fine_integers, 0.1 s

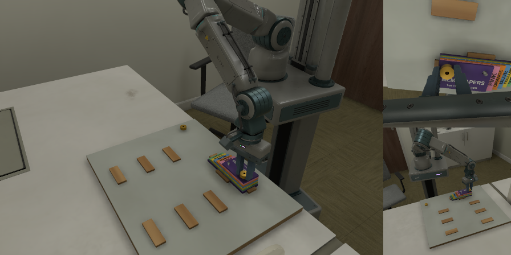R 369 355 80, 1 0 -100, 35 -94 0, 22. Base. Camera 754 865 645, -33 -77 -55, -92 40 0
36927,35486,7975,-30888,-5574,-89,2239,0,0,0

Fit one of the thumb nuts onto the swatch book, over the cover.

36938,35497,7963,-31342,833,18,1195,1,0,3
